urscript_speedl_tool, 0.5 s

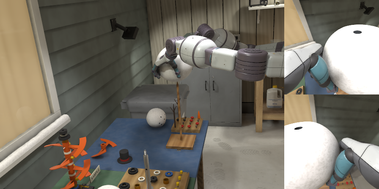R 200 442 1807, -27 90 -34, -77 1 64, 101, tips 10 -3 152, 26 120 154, 6 117 154. L 106 448 1663, 24 90 37, 87 -2 -50, 107, tips 13 6 151, 25 -124 152, 6 -118 154. Base. Camera 914, -3 32 95, 99 10 0

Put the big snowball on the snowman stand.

speedl(in_tool([-0.036, -0.007, 0.060, 0.09, 0.17, 0.03]), a=5) # right
rq_move(63) # right
set_thumb([0.000, -0.006, -0.002]) # right
set_index([-0.003, 0.005, 0.000]) # right
set_middle([0.000, 0.003, 0.000]) # right
speedl(in_tool([-0.010, 0.010, 0.039, -0.04, -0.17, -0.03]), a=5) # left
rq_move(24) # left
set_thumb([-0.016, 0.009, -0.005]) # left
set_index([-0.012, -0.015, -0.005]) # left
set_middle([0.000, 0.000, 0.000]) # left
set_base([0.000, 0.000, 0.000])
